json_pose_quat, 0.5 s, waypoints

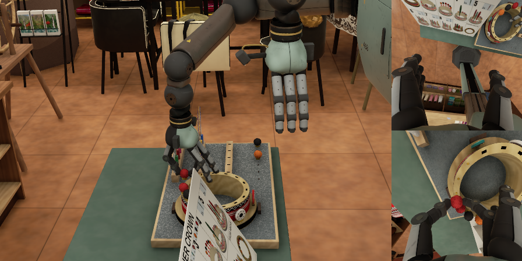R 597 -122 926, 0 0 -100, -94 33 1, 18, tips 0 -19 144, 23 85 142, 0 17 146, -23 78 145. L 387 215 1258, 0 0 -100, 0 -100 0, 126, tips 0 76 145, 23 -74 147, 0 -74 147, -23 -74 147. Base. Camera 589 1218 1727, -2 -89 -45, -100 5 -5
{"right": {"position": [0.597, -0.122, 0.926], "rotation": [0.001, 0.577, -0.817, -0.003], "gripper": 0.018, "thumb": [0.000, -0.019, 0.144], "index": [0.023, 0.085, 0.142], "middle": [0.000, 0.017, 0.146], "ring": [-0.023, 0.078, 0.145]}, "left": {"position": [0.387, 0.215, 1.258], "rotation": [0.001, 1.000, 0.001, -0.001], "gripper": 0.126, "thumb": [0.000, 0.076, 0.145], "index": [0.023, -0.074, 0.147], "middle": [0.000, -0.074, 0.147], "ring": [-0.023, -0.074, 0.147]}, "base": [0.000, 0.000, 0.000]}

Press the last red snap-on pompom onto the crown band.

{"right": {"position": [0.598, -0.123, 0.922], "gripper": 0.003, "thumb": [0.000, 0.006, 0.132], "index": [0.023, 0.085, 0.143], "middle": [0.000, -0.020, 0.125]}, "left": {"rotation": [0.000, 1.000, 0.001, -0.001]}}
